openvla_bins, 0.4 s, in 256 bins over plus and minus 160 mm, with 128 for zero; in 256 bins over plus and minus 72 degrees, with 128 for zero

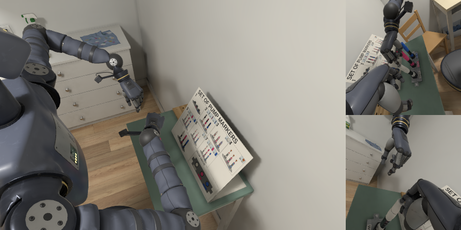R -94 53 986, -3 35 94, 9 -93 35, 0, tips 21 44 80, 16 60 127, 6 43 74, -10 40 66, -22 38 59. L -186 -38 1033, 3 68 73, -70 -51 50, 29, tips 15 -16 124, 15 -77 125, 7 -43 74, -10 -40 66, -21 -39 60. Camera 929, -3 -68 -73

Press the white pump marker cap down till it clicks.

128 122 122 128 128 128 0 128 128 128 128 124 127 128 128 128 128 128 128 128 128 128 128 128 128 128 128 128 77 128 128 128 128 128 128 128 128 128 128 128 128 128 128 128
